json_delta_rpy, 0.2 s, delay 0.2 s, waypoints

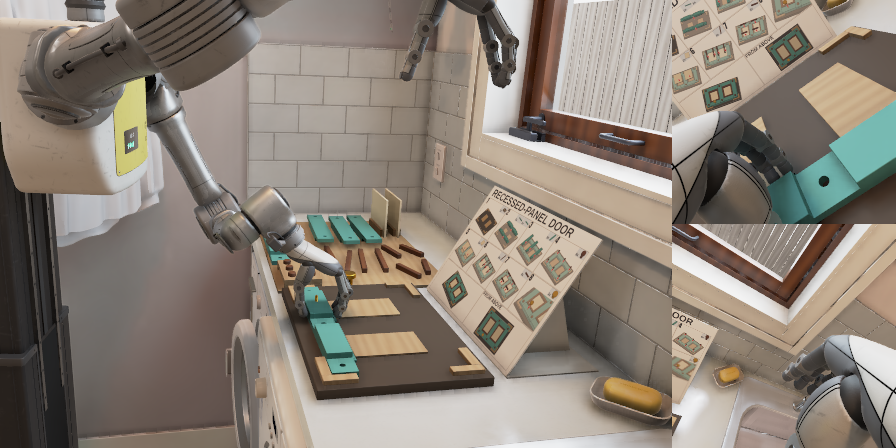R 626 -317 527, 0 0 -100, 99 -11 0, 104, tips 9 -10 133, 25 112 135, 7 113 135, -11 113 131. L 480 -5 42, 1 -4 -100, -99 -14 0, 52, tips 13 -17 134, 24 -85 136, 6 -84 135, -11 -85 131. Base. Camera 423 -1147 560, 7 96 -28, 100 -6 5

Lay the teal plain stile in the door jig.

{"right": {"position": {"x": 0.1, "y": 0.4, "z": 0.1}}, "left": {"position": {"x": -0.1, "y": 0.9, "z": 5.2}, "rotation": {"roll": 0.4, "pitch": 0.1, "yaw": -0.1}, "grip": 0.49, "thumb": {"thumb_x": -0.3, "thumb_y": -0.3, "thumb_z": 0.0}, "index": {"index_x": 0.0, "index_y": 0.2, "index_z": 0.0}, "middle": {"middle_x": 0.0, "middle_y": 0.1, "middle_z": 0.0}, "ring": {"ring_x": 0.0, "ring_y": 0.2, "ring_z": 0.0}}, "base": {"forward": 0.0, "left": 0.2, "turn_left": 0.0}}
